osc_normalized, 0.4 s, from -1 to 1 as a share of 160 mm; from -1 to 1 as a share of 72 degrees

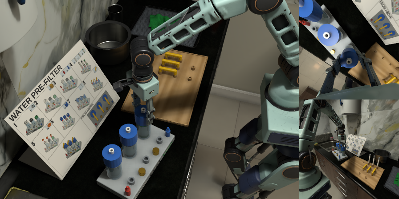R 519 156 158, 0 0 -100, 73 -69 0, 58. Base. Camera 370 883 1082, 11 -65 -75, -98 -17 0

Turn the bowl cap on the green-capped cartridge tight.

[-0.006, -0.002, -0.001, 0.005, 0.003, -0.654, 0.29, 0.000, 0.000, 0.000]
